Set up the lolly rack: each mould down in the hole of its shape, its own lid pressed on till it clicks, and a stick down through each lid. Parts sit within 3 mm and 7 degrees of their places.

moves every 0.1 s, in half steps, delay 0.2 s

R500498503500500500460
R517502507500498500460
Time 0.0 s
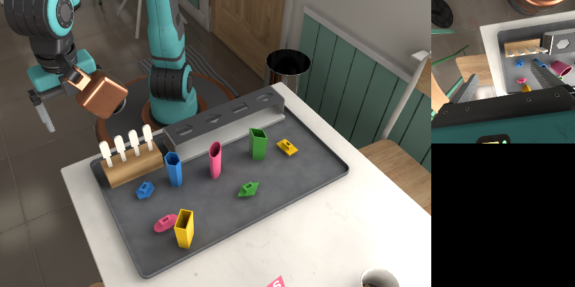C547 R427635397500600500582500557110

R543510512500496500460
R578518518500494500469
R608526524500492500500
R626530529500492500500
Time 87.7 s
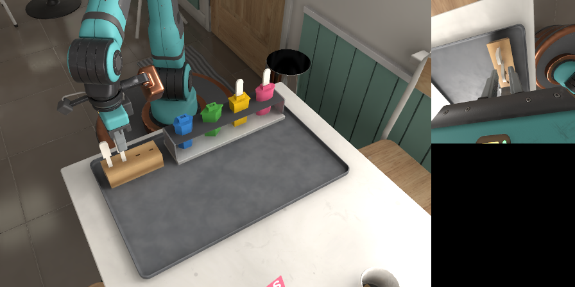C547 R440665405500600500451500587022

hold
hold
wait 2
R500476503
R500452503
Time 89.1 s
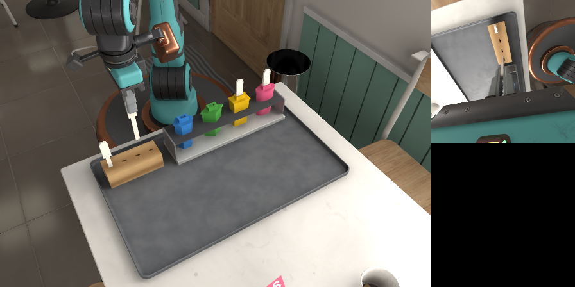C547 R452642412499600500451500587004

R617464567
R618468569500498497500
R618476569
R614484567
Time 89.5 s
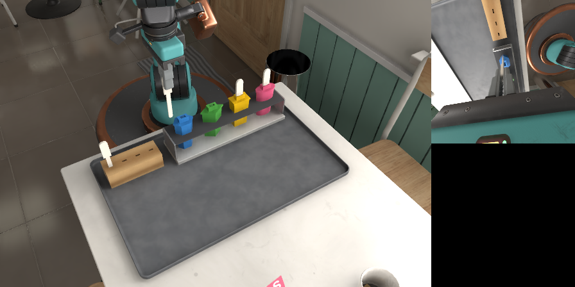C547 R475634424499600500451500587004

R593500556
R566512540
R536514522
hold
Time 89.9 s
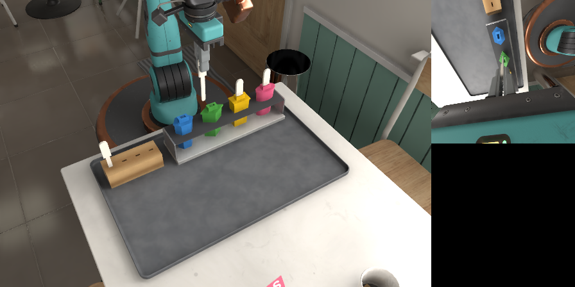C547 R490633434500600500450500587004

hold
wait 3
R499500501
hold
hold
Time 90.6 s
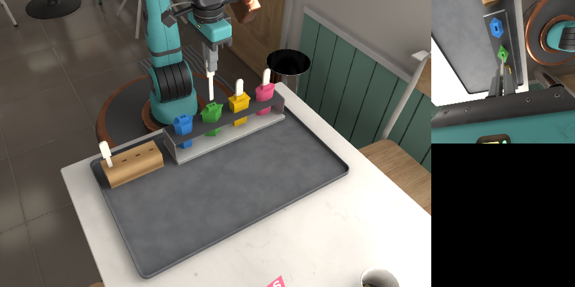C547 R493635435501600500450500587004

R499498501
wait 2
R501512501
R501528501
R501556501
R500576503
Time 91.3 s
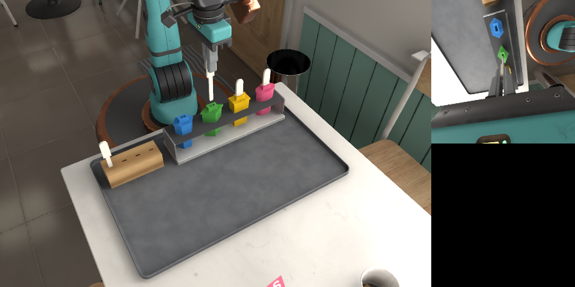C547 R493635435501600500450500587004

R499592501
R499592501
R499570501
R500544503
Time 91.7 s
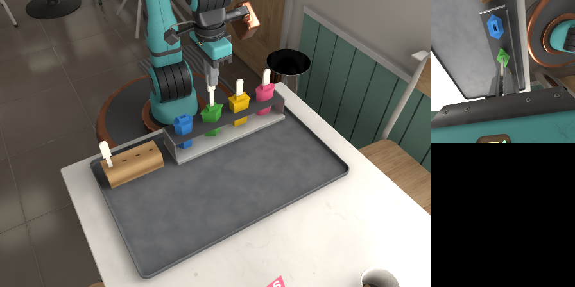C547 R494647435500600500450500587004

R500518503
hold
hold
hold
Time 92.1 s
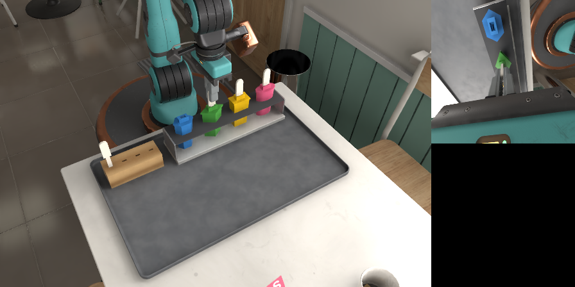C547 R494657435501600500450500587004

R499498501500500500518
hold
hold
hold
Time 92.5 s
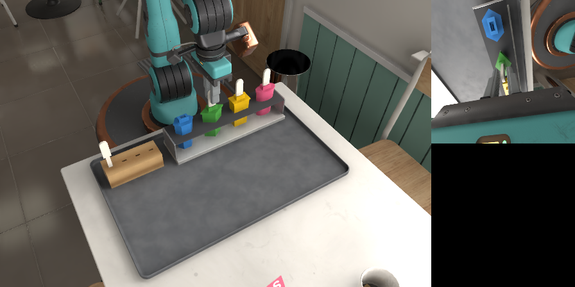C547 R494657435501600500450500587022

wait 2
R482496492
R460494479
R427490461
R401486446
R384484437
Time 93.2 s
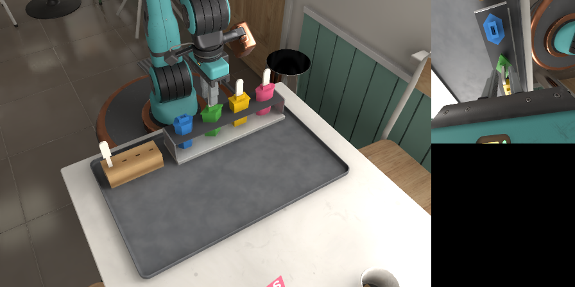C547 R491657434501600500450500587022

R379484434
R378486432
R378486432
R378486432
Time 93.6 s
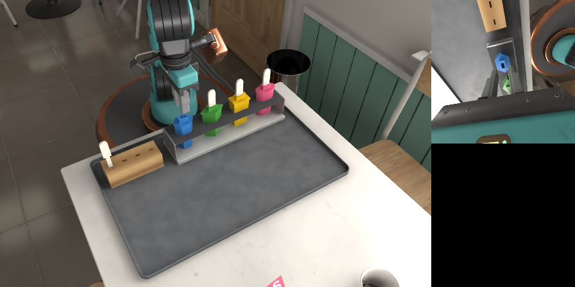C547 R473655424501600501450500587022

R379488434
R379490434
R382492437
R400496445
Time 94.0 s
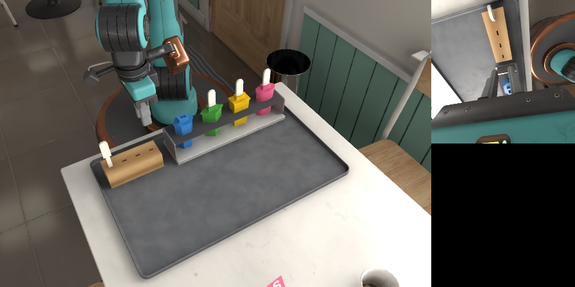C547 R452653412502600501450500587022

R426500459
R459500478
R482500492
hold
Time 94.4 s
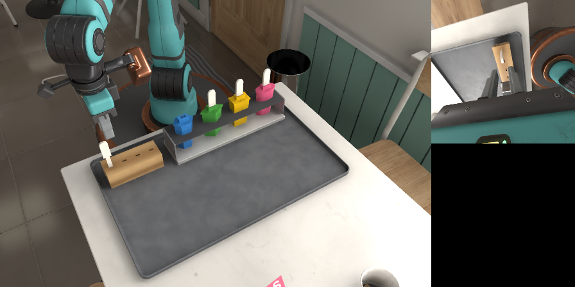C547 R434653402501600501450500587022

hold
hold
R501498501499500501500
R501502501
R500522503
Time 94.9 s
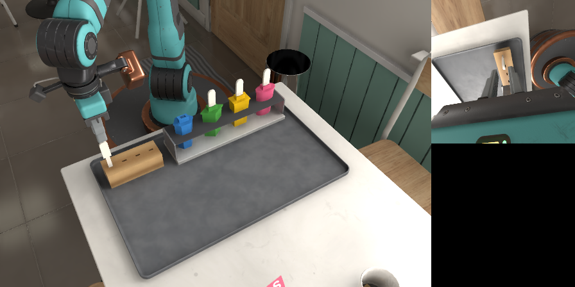C547 R432653400501600500450500587022

R500544503500502500500
R500556503
R501554501
R500538503
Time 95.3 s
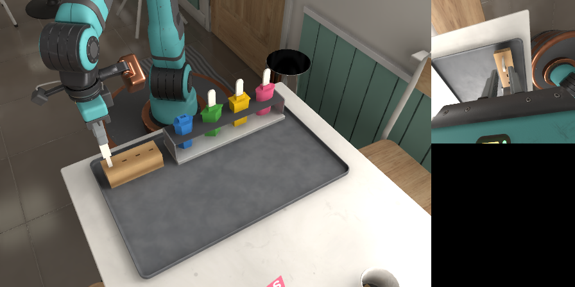C547 R432658400500600500451500587022

R500526503
R500514503
hold
hold
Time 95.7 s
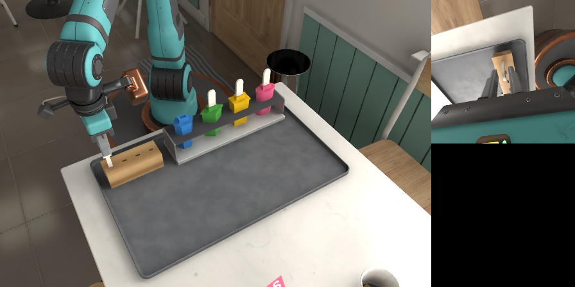C547 R432664400500600500451500587022

hold
R500498503500500500478
hold
hold
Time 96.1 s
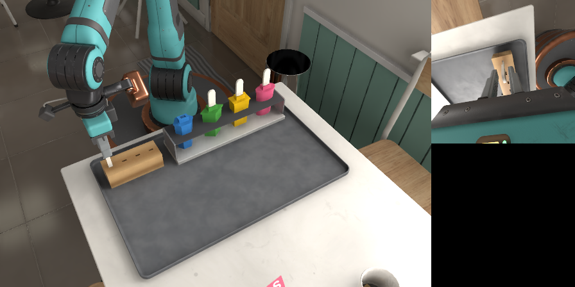C547 R432666400500600500451500587022

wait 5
R503498503
hold
hold
hold
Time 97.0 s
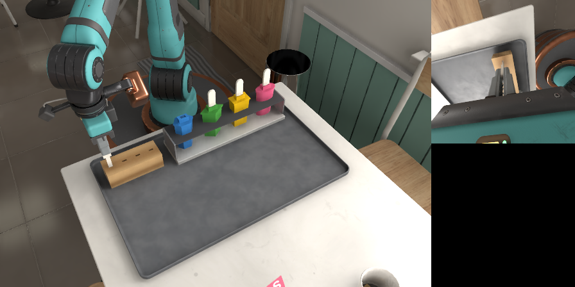C547 R432666400500600500451500587004

R500476503
R500452503
R500414503
R507390507
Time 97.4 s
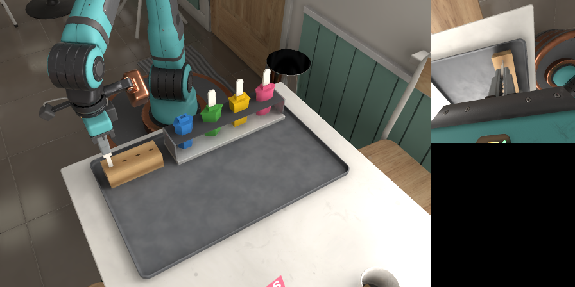C547 R432663400500600500451500587004

R536394522
R570414542
R597438558
R610450565
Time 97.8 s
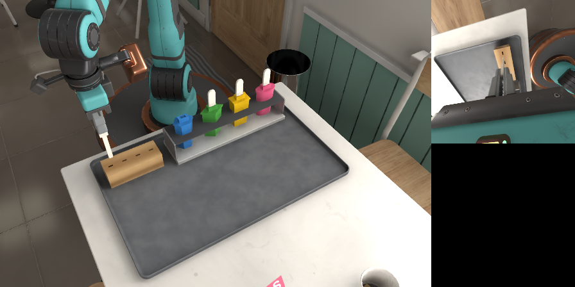C547 R437646403500600500451500587004

R614458567500498500500
R614464567
R617468567
R613474566
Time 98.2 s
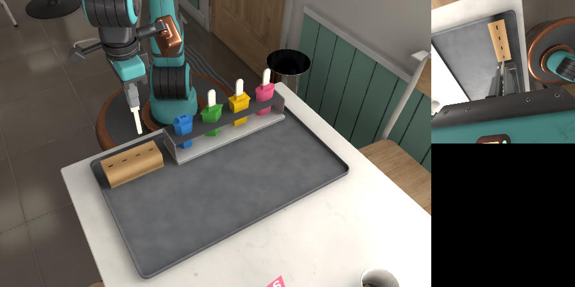C547 R454639413499600500451500587004

R595482555
R570492542
R540498523
R518500511
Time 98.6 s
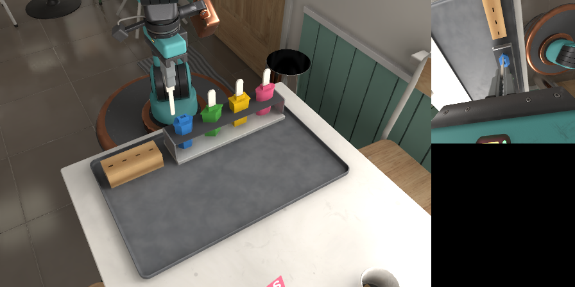C547 R473634424499600500451500587004

R504500504
hold
hold
R500512500
R500528500
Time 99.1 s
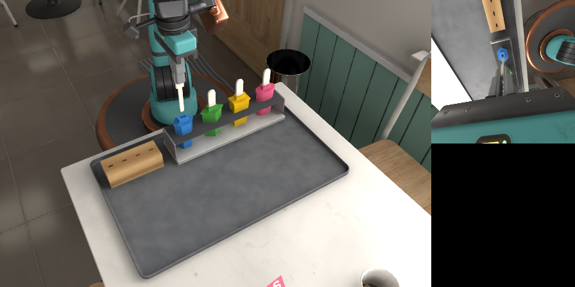C547 R476635425500600500450500587004

R500556500
R499578501
R499592501
R500592503
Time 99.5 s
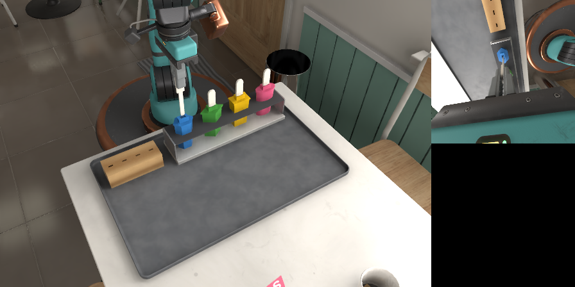C547 R476639425500600500450500587004

R500570503
R500544503
R499518501
hold
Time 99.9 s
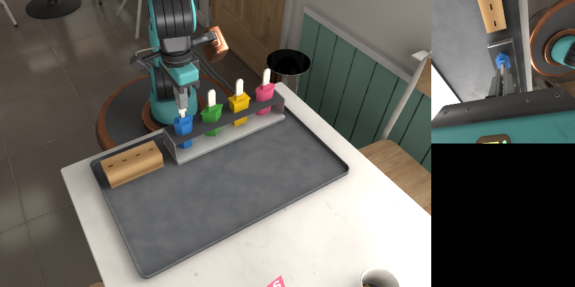C547 R476655425499600500450499587004

hold
R500498503
hold
R500498503500500500518
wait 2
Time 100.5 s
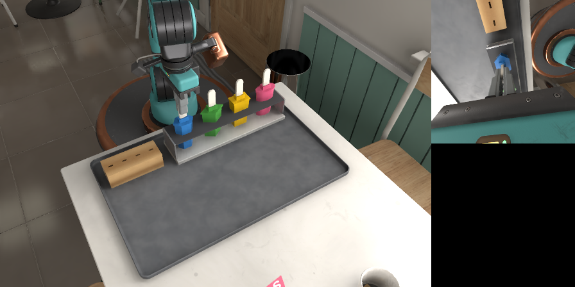C547 R476658425500600500450500587004

hold
hold
hold
R499474501
